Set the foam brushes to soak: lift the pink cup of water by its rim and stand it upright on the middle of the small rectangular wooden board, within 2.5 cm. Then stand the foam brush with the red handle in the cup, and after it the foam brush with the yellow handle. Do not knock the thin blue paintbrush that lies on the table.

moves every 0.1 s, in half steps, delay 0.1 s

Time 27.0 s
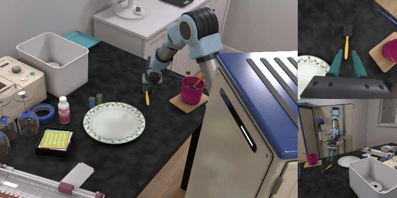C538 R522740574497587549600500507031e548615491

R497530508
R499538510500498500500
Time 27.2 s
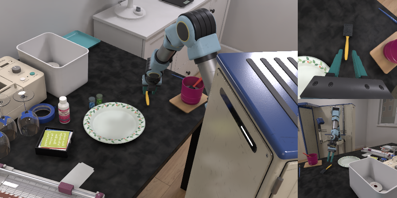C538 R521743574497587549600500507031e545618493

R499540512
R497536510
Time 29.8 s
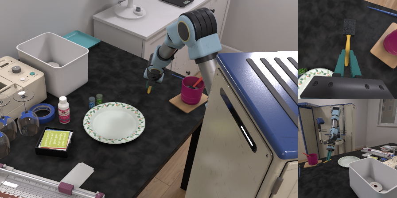C538 R523734579495584554594522475013e549613488

R512454503504546533500
R513456506504544533500
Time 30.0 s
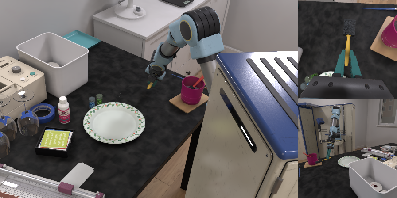C538 R525729579493583556585534459013e550611485

R513456506504544533500
R519458506502546534500
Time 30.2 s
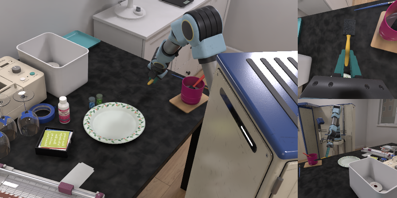C538 R526724580492581558572545447013e551609482

R519458506502544534500
R521460507502542536500
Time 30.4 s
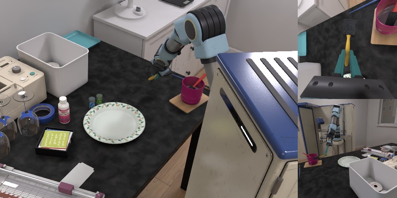C538 R528720580491580560555554436013e553607480

R523460509504544537500
R525462509502544536500
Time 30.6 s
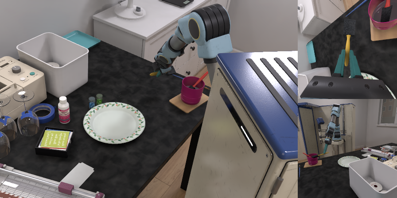C538 R531715581490578562536561429013e555606477

R525462507501542538500
R529464510501540538500
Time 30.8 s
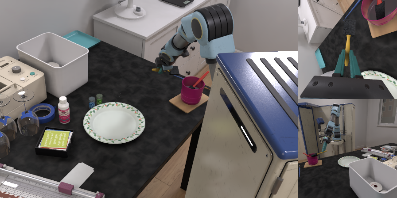C538 R534711582489576564515565426013e557604475

R529466510501540538500
R529468510499540538500
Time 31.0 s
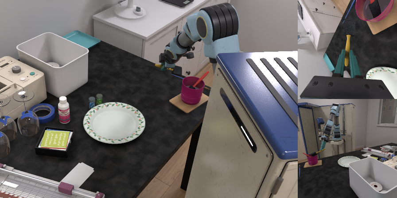C538 R537708583488574566493566425013e560603474

R531470510499540540500
R533472510499538540500
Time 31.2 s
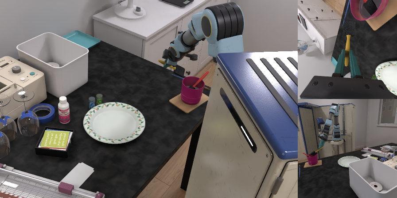C538 R540704584487572568472563428013e564601473

R535474510499538542500
R535474510499538542500
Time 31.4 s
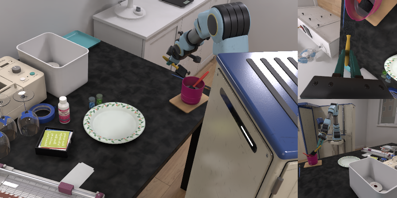C538 R544702586485570570452557433013e569600473

R535476510497536542500
R537478513497536544500
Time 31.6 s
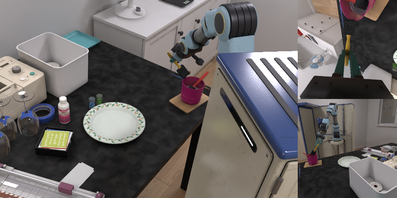C538 R548699587484568571435547440013e574599473

R539480513497536544500
R539484511497534542500
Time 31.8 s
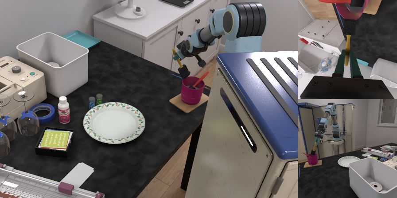C538 R552697588483566573420534450013e579599473

R541486513497532540500
R549490514497528538500e552502506
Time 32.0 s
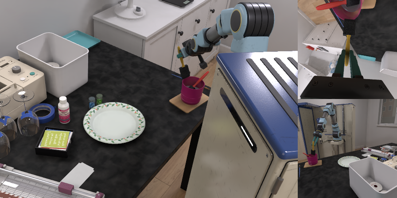C538 R557696590482564575411521460013e585599473

R553492514498522534500e552504506
R551498514497516526500e545506508
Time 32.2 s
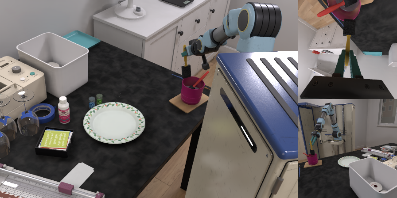C538 R563695591480562576406508468013e590599474

R545502513498512518500e533506510
R533502510499508510500
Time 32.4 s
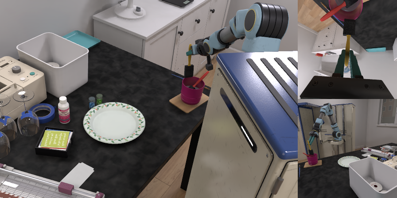C538 R568695593479561576404501472013e594600475

R524502505
R514502502
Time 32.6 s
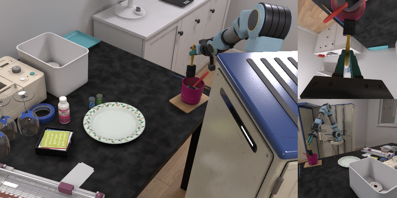C538 R570695593479561576404500474013e596600476

hold
hold
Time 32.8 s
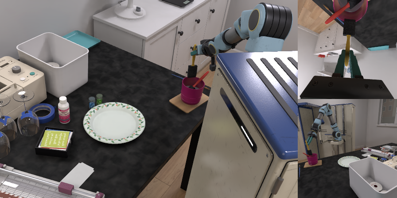C538 R571696593479561576404500474013e596600476

R502504502
R504512502
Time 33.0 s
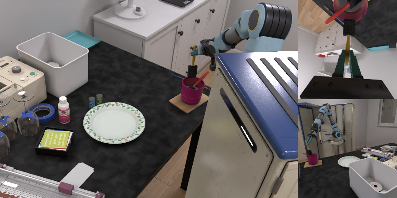C538 R571696594479561576404500474013e596600476

R504522502e480504516
R502532502
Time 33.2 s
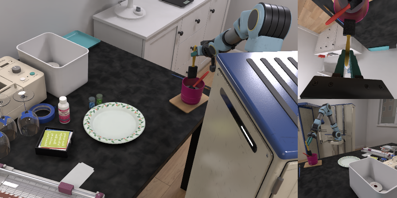C538 R571698594479561576404500474013e594601478

R502540502
R504544500500502500500
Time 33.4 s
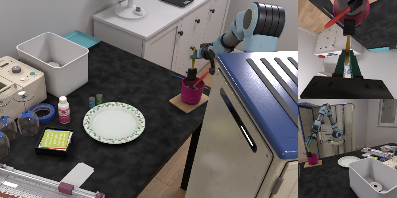C538 R571703594479561576404500473013e592602481

R502546500498502498500
R500546500496500498500
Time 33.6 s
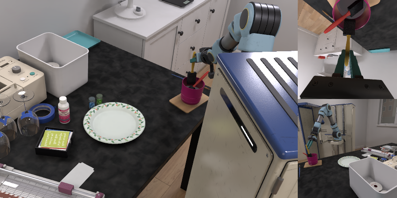C538 R572708594480562576403500474013e591603485

R500544500492500499500
R500540500490500497500
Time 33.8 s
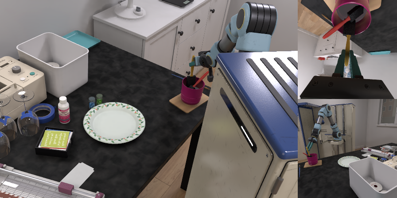C538 R572713595480564574403500474013e590605488

R500534502488500497500
R500526502488500497500
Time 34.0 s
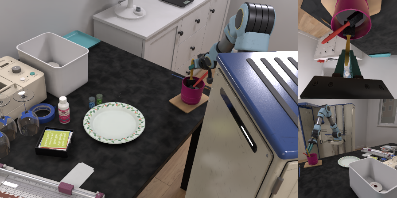C538 R571717595481567571403500474013e590607491

R500516502492500497500
R498510502496500500500
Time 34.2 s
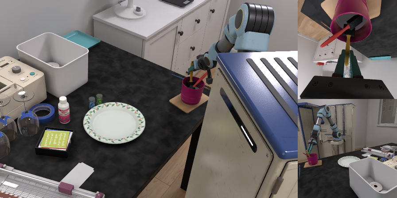C538 R571719595481570569403500474013e591607492

R500506500
hold
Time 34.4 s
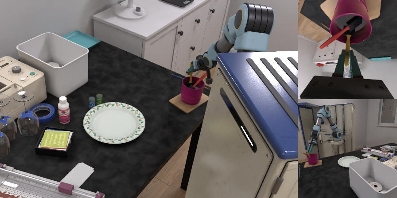C538 R571720595481570569403500474013e591608493

R500498500
hold
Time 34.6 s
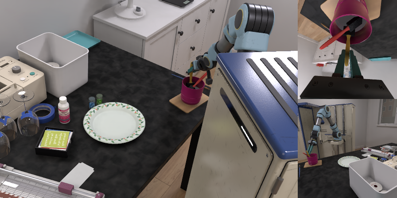C538 R571720595481570569403500474013e591608493

hold
hold
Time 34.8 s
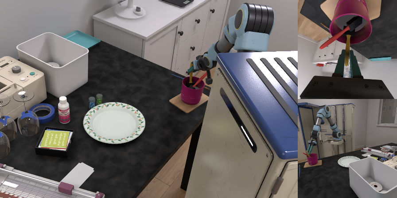C538 R571720595481570569403500474013e591608493

R500498498500500500518
hold
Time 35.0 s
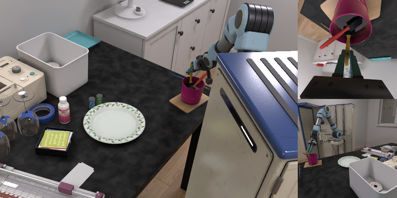C538 R571720595481570569403500474016e591608493

hold
hold
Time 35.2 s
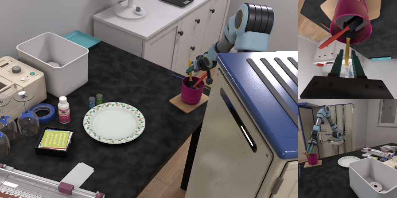C538 R571720595481570569403500474031e591608493

hold
hold
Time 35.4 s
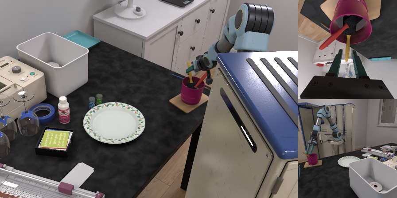C538 R571720595481570569403500474031e591608493

hold
Re514502502
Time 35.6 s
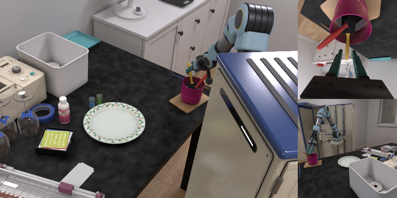C538 R571720595481570569403500474031e591608493

Re524502503
Re522504503
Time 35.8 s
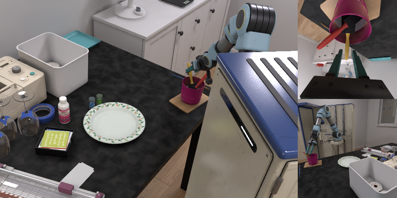C538 R571720595482570569403500474031e594608493

Re520504500
R500496498
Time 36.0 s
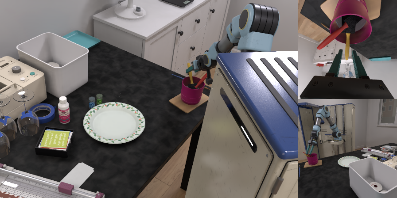C538 R571720595482570569403500474031e596608493

R501486494
R501472488498500500500
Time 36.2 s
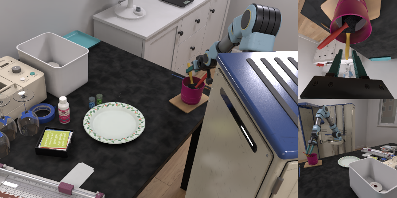C538 R571719595482570569403500474031e596608492

R507454479492500497500
R511448475490500497500
